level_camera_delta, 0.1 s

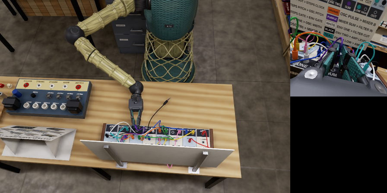R -138 1202 459, 1 2 -100, -100 0 -1, 12. Base. Camera 2160, -6 88 46, 100 7 0

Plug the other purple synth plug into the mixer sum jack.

R501502501500500500488 B500500500
